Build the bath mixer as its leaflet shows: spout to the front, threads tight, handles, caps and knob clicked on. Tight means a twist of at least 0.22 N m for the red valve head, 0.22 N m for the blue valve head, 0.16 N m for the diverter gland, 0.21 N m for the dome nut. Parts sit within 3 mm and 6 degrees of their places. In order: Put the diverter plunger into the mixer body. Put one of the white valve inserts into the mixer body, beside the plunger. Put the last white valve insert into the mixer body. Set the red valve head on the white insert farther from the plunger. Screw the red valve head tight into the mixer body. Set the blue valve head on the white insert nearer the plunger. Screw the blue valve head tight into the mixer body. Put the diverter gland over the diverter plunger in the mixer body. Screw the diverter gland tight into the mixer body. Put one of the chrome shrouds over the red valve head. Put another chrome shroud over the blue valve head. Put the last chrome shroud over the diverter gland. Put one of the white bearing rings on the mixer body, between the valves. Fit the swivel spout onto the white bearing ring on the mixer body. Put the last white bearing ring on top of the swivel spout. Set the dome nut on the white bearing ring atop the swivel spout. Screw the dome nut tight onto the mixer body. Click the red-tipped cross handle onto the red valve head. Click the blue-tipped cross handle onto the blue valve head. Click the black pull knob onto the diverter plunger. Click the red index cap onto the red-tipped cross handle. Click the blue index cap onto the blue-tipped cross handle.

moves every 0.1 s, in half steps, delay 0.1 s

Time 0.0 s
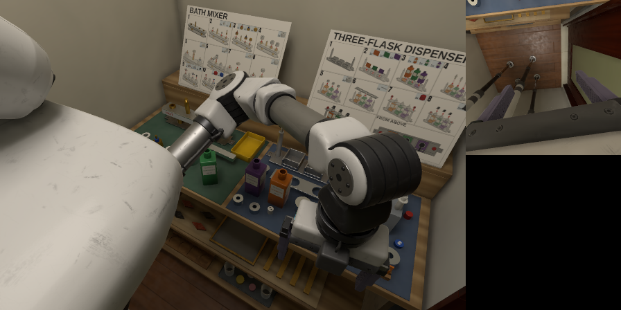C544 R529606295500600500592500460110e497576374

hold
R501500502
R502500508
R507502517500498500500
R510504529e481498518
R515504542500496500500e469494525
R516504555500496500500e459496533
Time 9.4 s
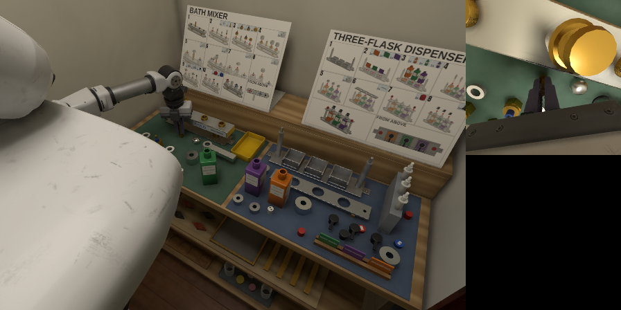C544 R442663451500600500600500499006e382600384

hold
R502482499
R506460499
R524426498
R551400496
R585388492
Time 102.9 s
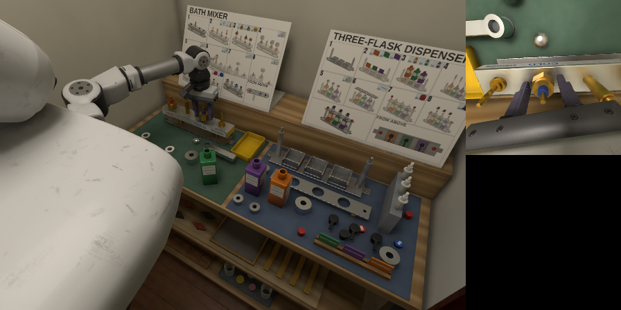C544 R466650457500600500403500525048e401591394

R500500500500380500500
R500500500500380500500
R500498500500380500500e503488498
R499500498499380498500
R500500500499380498500
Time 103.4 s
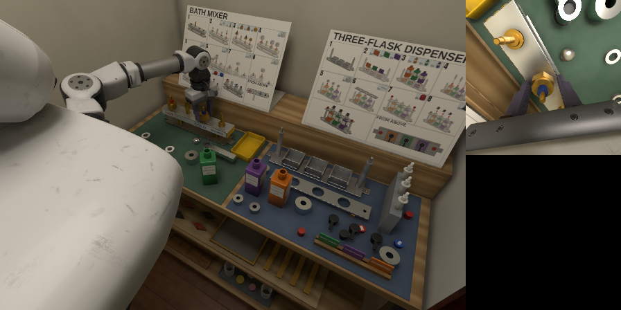C544 R466650457500600500442500419048e402586393

R500500500500390500475
R500500500500430500500
R500500500500472500500
hold
R499500498
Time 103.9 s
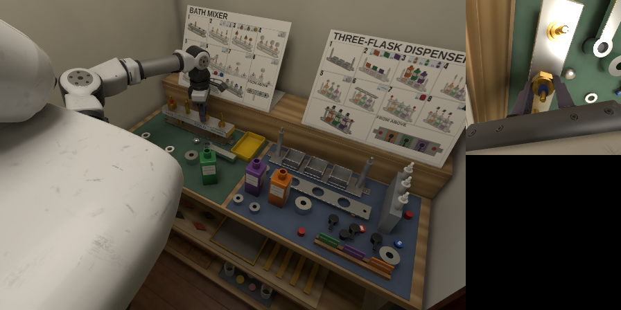C544 R466649457500600500492500400034e403583393

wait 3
R499500498498546501500
R499500498498592501500
R499500498500612500500
R499500498500614500500
R499500498501614502500
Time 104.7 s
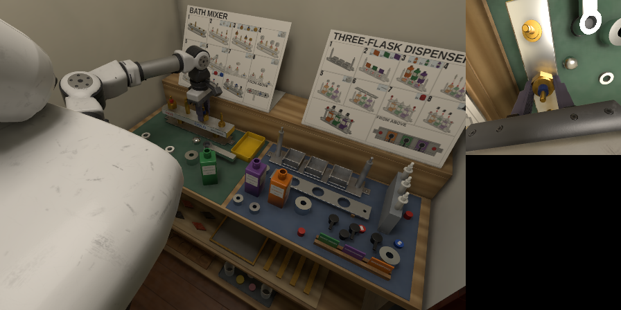C544 R466649457500600500435500424034e402587393

R499500498501614502500
R499500498501614502500
R499500498501614502500
R499500498501614502500
R499500498503614501500
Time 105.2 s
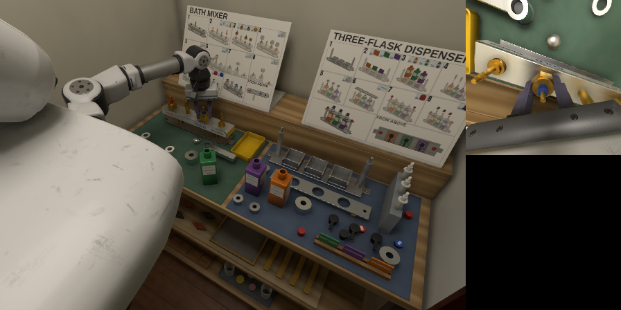C544 R466650458500600499401500516034e402591394

R499500498503614501500
R499500498503614501500
R499500498503614501500
R499500498503614501500
R499500498503614501500
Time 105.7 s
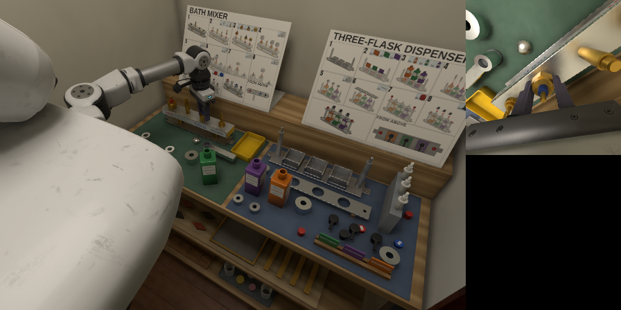C544 R466650457500600500463500593034e401595395

R499500498503614501500
R499500498503614501500
R499500498502614499500
R499500498502614499500
R499500498502614499500
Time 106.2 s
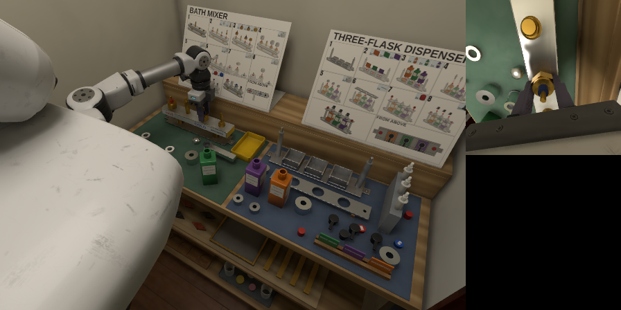C544 R466650457500600499552501586034e401597395

R499500498502614499500
R500500500502610499500
R500500500502594499500
R500500500502576499500
R500500500502554499500
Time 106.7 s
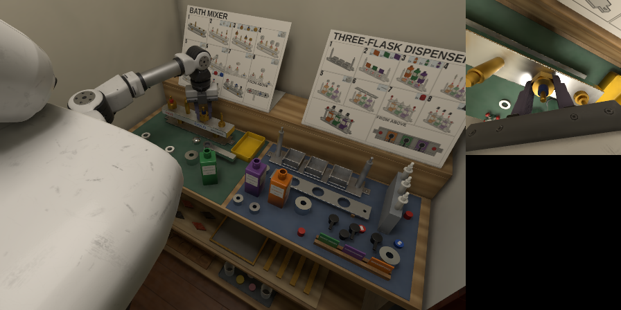C544 R466650457499600499600501499034e401599396

R500500500501536497500
R500500500501522497500
R500500500501514497500
hold
hold
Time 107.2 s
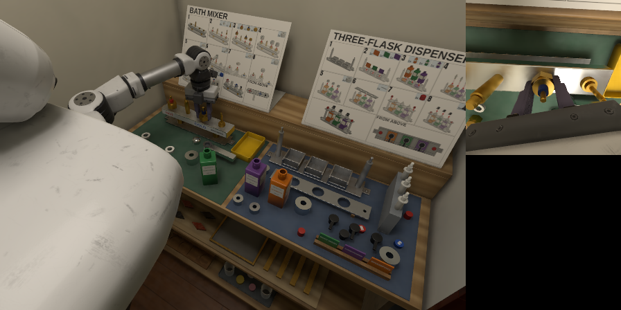C544 R466650457499600499596501473034e401600396

R500500500501510497500
R500500500501520497500
R500500500501524497500
R500500500501522497500
R500500500501514497500
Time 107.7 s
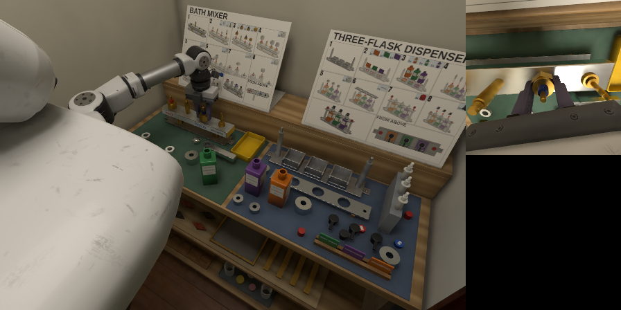C544 R466650457499600499592500461034e401600396

hold
hold
R502500499501508497500
R502500499501512497500
R500500500501514497500
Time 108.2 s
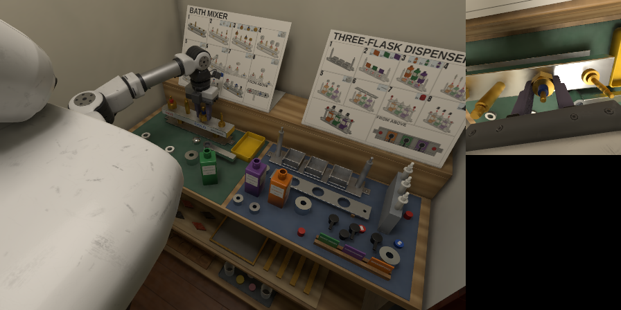C544 R466650457499600500589500455034e401600396

R500500500501514497500
R500500500501510497500
hold
hold
R502500499501504497513
hold
